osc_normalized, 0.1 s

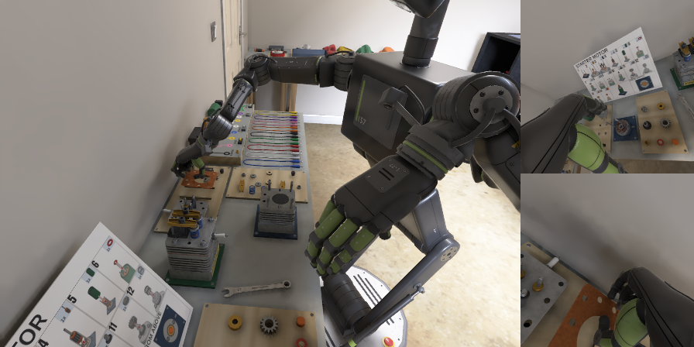R 563 -285 61, 3 -2 -100, 91 -41 3, 16, tips 17 24 107, 17 67 108, 6 44 70, -10 40 61, -21 40 56. L 405 344 339, 0 0 -100, -100 0 0, 96, tips 15 12 123, 21 -106 124, 4 -106 125, -13 -107 122, -28 -104 102. Base. Camera 629 574 652, -29 -77 -56, -94 34 2

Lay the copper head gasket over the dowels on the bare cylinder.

[-0.072, 0.071, 0.044, -0.003, 0.007, 0.000, 0.98, 0.000, 0.000, 0.000, 0.000, 0.000, 0.000, 0.000, 0.000, 0.000, 0.000, 0.000, 0.000, 0.000, 0.000, 0.000, -0.002, -0.001, 0.001, 0.000, 0.000, 0.000, -1.00, 0.000, 0.000, 0.000, 0.000, 0.000, 0.000, 0.000, 0.000, 0.000, 0.000, 0.000, 0.000, 0.000, 0.000, 0.000, 0.000, 0.000, 0.000]
